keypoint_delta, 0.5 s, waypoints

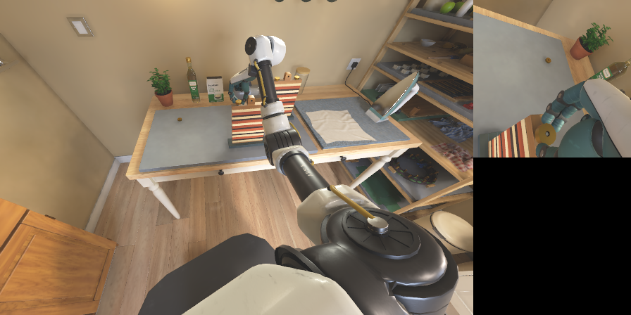R 16 372 621, 0 100 0, -89 0 46, 21, tips 15 28 125, 24 65 125, 7 63 126, -10 40 66, -21 39 60. Base. Head -29 49. Camera 666, 1 78 63, 100 -2 0

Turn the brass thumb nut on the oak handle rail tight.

R500500500462501494535501503t502513496i499492498m499495497r500500495l501501496 B500500500
